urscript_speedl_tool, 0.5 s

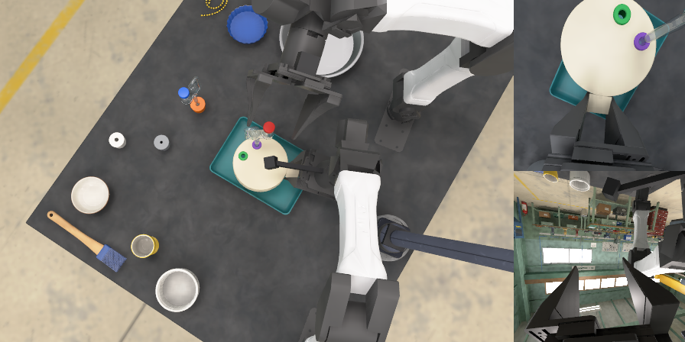R 25 687 182, -29 28 -92, 94 27 -21, 75. L 71 945 147, -32 94 7, 26 1 97, 30. Camera 1001, 0 99 16, 100 0 0

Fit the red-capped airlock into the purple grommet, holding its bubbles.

speedl(in_tool([-0.001, 0.000, 0.000, 0.00, 0.00, 0.01]), a=5) # right
rq_move(0) # right
speedl(in_tool([-0.007, 0.011, 0.007, -0.05, -0.05, 0.00]), a=5) # left
rq_move(169) # left
